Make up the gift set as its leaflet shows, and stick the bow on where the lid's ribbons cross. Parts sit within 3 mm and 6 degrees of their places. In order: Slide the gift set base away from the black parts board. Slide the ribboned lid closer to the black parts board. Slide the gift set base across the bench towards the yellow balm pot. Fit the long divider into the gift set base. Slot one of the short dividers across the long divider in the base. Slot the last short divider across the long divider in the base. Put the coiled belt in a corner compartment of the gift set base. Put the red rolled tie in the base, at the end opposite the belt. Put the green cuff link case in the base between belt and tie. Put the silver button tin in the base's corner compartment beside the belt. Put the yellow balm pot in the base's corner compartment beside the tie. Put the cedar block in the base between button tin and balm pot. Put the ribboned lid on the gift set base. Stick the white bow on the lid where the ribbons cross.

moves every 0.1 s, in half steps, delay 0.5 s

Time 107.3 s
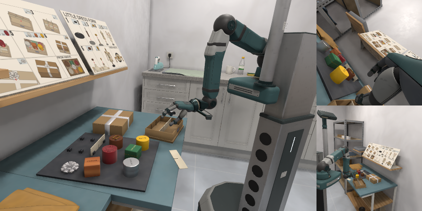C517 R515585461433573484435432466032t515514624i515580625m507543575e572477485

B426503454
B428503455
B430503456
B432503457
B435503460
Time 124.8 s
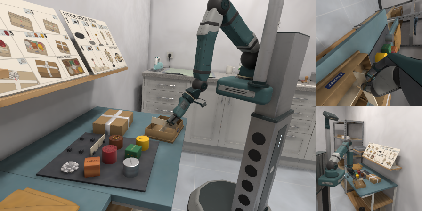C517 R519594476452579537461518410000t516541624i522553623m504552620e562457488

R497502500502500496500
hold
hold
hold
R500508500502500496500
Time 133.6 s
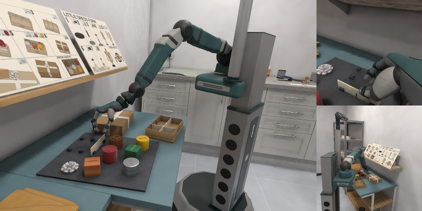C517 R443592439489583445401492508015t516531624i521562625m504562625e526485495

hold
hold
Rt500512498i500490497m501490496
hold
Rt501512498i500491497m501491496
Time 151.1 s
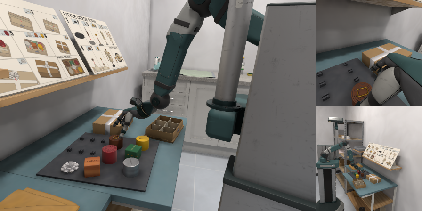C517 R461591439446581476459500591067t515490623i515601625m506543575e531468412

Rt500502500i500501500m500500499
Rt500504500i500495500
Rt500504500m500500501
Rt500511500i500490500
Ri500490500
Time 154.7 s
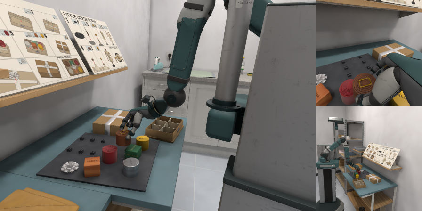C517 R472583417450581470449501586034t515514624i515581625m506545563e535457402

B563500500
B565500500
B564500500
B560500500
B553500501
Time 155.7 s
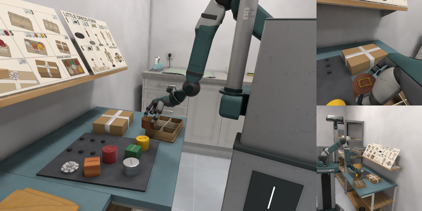C517 R494583460450581469449501586034t515514624i515581625m506545563e557456445

hold
hold
hold
hold
R503514503
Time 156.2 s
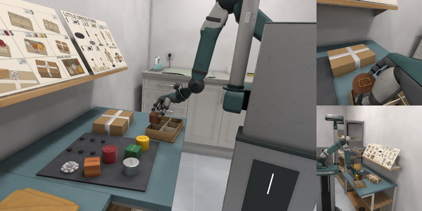C517 R501583474450581469449501586034t516513624i515581625m506545563e564456459

R505528506
R504534505
R501532502
R500532500501500502500
R500534500
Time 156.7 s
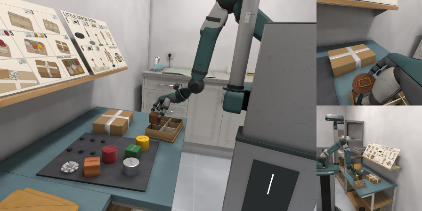C517 R501583473450581469449501586034t516513624i515581625m506545563e564456459

R502534499
R502528499
R501516502
R501506502
hold
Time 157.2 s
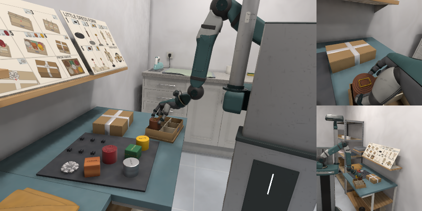C517 R501591474450581470449500586034t516513624i515581625m506545563e559464461

hold
Rt500508499i500492499
Rt500503500i500497500
Rt500499500i500501500
Rt500497500i500503500
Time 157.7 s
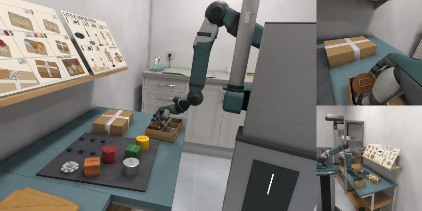C517 R501597474450581470449500586034t516513624i515581625m506545563e556469462

hold
hold
Rt500499500m500499503
Rt500499500m500499507
Rm500498507
Rm500500506
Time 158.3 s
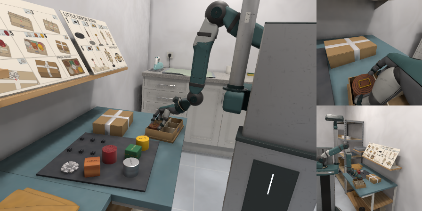C517 R501597474449581470449500586037t516511624i515583625m506545563e556469462

Rm500500505
R500498500t499500500
R497484500498502501500m500500503
R492470499
R482466500498502504500
R470472502498502504500
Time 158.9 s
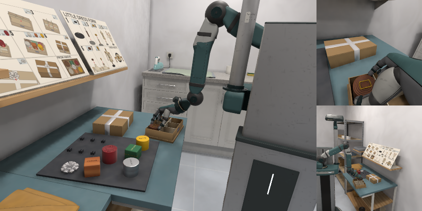C517 R502597474449581470449500586038t516510624i515584625m506543570e556469462

R459478503497502505500
R453484503497500505500
R453490503498500504500
R459496503498500504500
R476498502
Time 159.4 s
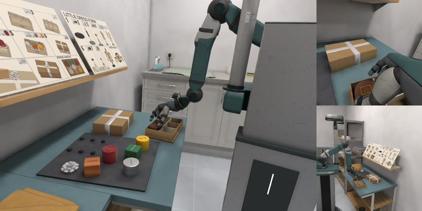C517 R499592474448580470450500587039t515510624i515584625m506543574e558465461

hold
hold
hold
R500500500
B493500502
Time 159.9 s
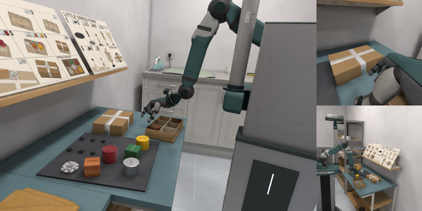C517 R488589475445577468450500587039t515510624i515584625m506543574e557466459

B480500506
B465500510
B453499513
B445499516
B440499517
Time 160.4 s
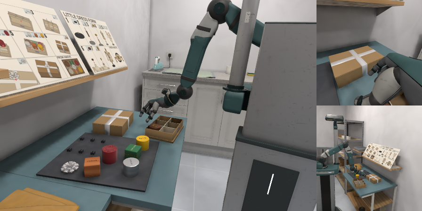C517 R487588475444577468450500587039t515510624i515584625m506543574e557466459

B438499517
B440499517
B446499515
B456499512
B469500508
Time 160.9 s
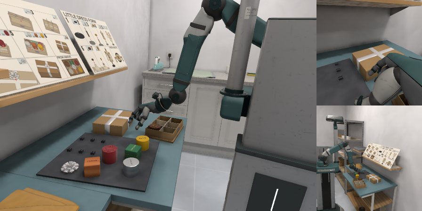C517 R475588449446576466447500585039t515510624i515584625m506543574e547466440

B483500504
hold
hold
hold
hold
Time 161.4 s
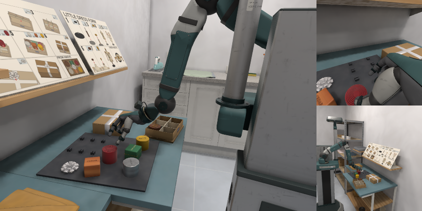C517 R461588415448577463442500581039t515510624i515584625m506543574e533466409

R499520496t500496500i500504500
R499538496500498500500
R499544496
R500536497
R500522500
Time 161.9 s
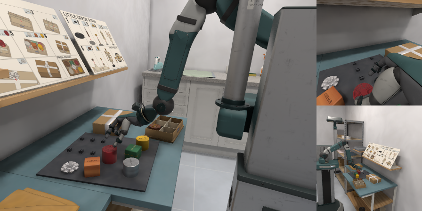C517 R460588413448577462442500581039t515510624i515584625m506543574e532466404

hold
R501500502
hold
hold
hold
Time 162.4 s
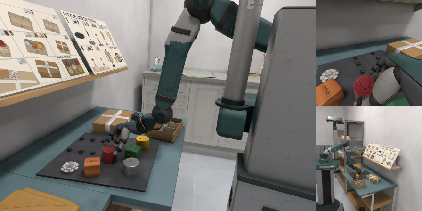C517 R460597412448577462441500581044t515506624i515588625m506543574e528473405

Rt500505500i500494500
hold
Rt500505500i500494500
Rt500504500i500494500
Rt500504500
hold
Rt501501500i501498500
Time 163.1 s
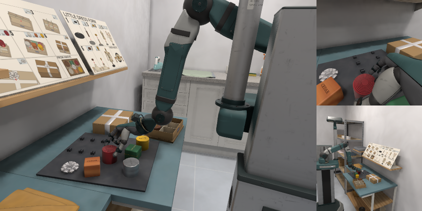C517 R460598412448577462441500581043t515507624i515587625m506543574e527474405

Rt501505500i501494500m500500498
Rt501509499i501490499m500500497
Rt500510499i501490499m500500497
Rt500512499i501489499m500500497
Rm500500497
Rm500500497
Rt501511499m500500497
hold
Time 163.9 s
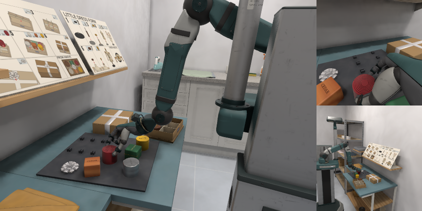C517 R460598412448577462441500581033t515513624i515578625m506543572e527474405

R503488503500500500500t501509499i501490499m500500497
R505466509500502500500i501491499m500500497
R516450526500506500500m500500497
R531446550500512500500m500501498
R542456572500516500500t501508500
R549470584500520500500m500501499
R554484593500522500500
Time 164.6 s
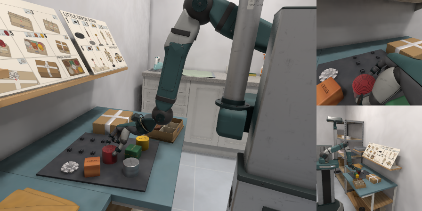C517 R460597412448577462441500581032t515513624i515578625m506543567e528473405

R557494596500522500500
R557498596500524500500t500510499
R557500596500524500500i500490499
R558500597502524499500t501511499
R558500597502524499500t501510499
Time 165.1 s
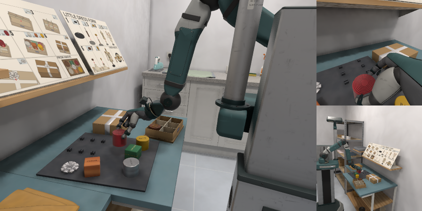C517 R468585427444577468451500587033t515512625i515578625m506544563e536462411

R558500597500524500500t501509499i501491499
R558500597500524500500t500508499i501492499
R559500599502524499500t500507499
R559500599502522499500
R558500597502522499500i501493499
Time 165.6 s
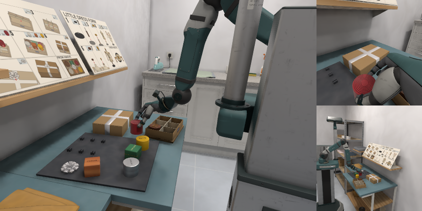C517 R483584452439577481471500596033t515513625i515578625m506545563e544461424

R560500596500522500500t501509499
R560498596500522500500
R557498593500520500500t501509499i501491499
R548498580502516499500t501510500i501489499
R537500560502512499500
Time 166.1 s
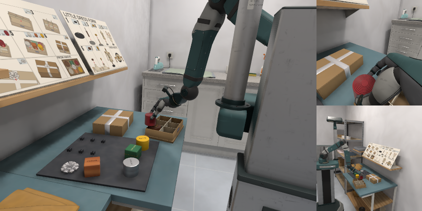C517 R497584478436577494491500600034t515512624i515578625m506545563e553461436

R525500536500508500500
Ri501490499
R507498505
Rt501509499i501492499
hold
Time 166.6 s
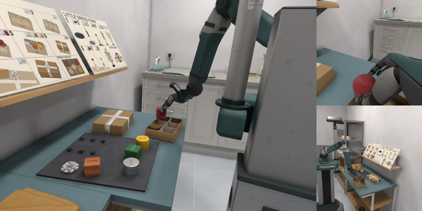C517 R510584502436577506509500600033t515513624i515578625m506545563e561463445

Rt500508499
R500502500
R502516499
R502532499t501510499i501491499
R502538499501500502500
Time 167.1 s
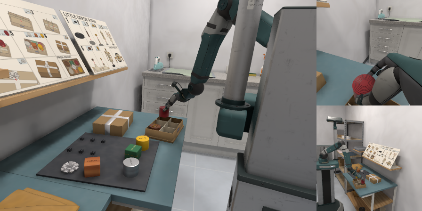C517 R514584506436577508513500599033t515513625i515578625m506545563e563464447

R502540499
R502540499
R501536502
R501520502
R502506499
R502500499
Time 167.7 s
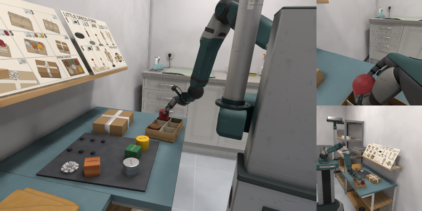C517 R514590506436577508513500599033t515513624i515578625m506545563e562468449

hold
Rt500507499i500493499
Rt500502500i500498500
Rt500499500i500501500
Rt500497500i500503500
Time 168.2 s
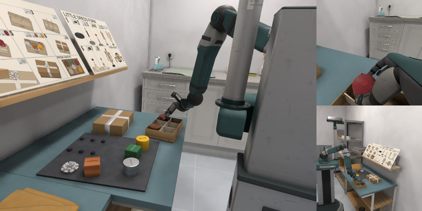C517 R514597506436576509513500599033t515513624i515578625m506545563e560474452

Rt500497500i500504500
hold
Rt501500500i500502500m500499503
Rt500501500m500500506
R500500500i500501500m500498507
Rm500500506
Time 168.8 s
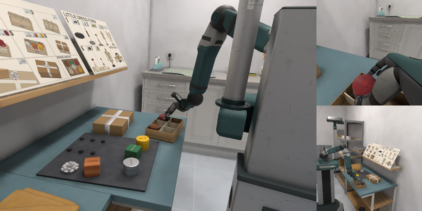C517 R514597506436576509513500599037t515510624i515580625m506545563e560474452

Rm500500505
R500498500500498497500
R498492501500492487500m500500502
R497486500496484477500m500500501
R496484501497480471500m500500501
R496486501500478472500
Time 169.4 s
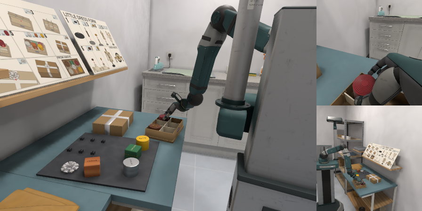C517 R514597506436576509513500599038t515510624i515583625m506543570e560475452

R497490500501476473500
R497490500501476473500
R496492501502474475500
R496492501504474476500
R496492498504474476500
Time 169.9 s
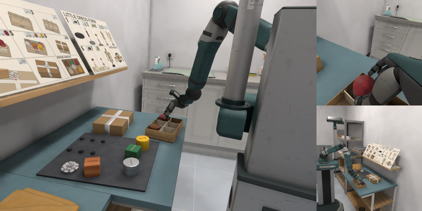C517 R514595506447585502503500600038t515510624i515583625m506543574e561470450

R496494498505472478500
R496494498508472478500
R496496498509472479500
R496496495507470481500
R496496495509470482500
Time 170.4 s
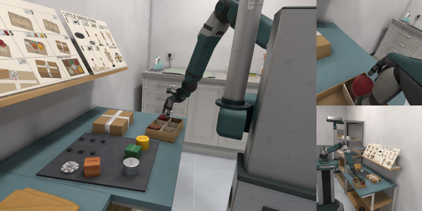C517 R514593506469595494480499598038t515510624i515583625m506543574e562466448

R496496495510470481500
R497496497511472483500
R497496497513472484500
R496496495513472484500
R496496493513470484500
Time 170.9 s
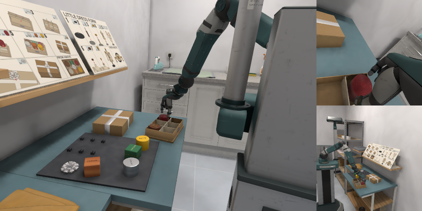C517 R514592506490599495455500589038t515510624i515583625m506543574e561465446

R496496493514470486500
R498496494515472487500
R499498493518472487500
R499498490518472487500
R498498491518472487500
